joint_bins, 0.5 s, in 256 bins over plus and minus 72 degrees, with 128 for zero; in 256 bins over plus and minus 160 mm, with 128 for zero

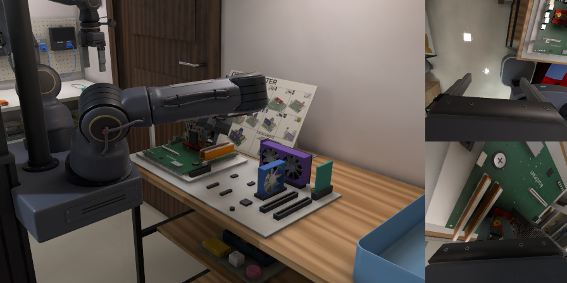R joints 25 76 60 86 -70 60 -167, 530 -24 824, 1 38 -93, -62 73 29, 23. L joints -4 -8 -15 110 -23 75 -5, 315 347 1073, 0 0 -100, 0 -100 0, 110. Torso joints 512. Base. Camera -345 -1014 1315, 63 70 -34, 74 -67 0

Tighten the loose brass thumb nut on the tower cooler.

128 128 128 128 128 128 127 0 128 128 128 128 128 128 128 255 128 128 128 128
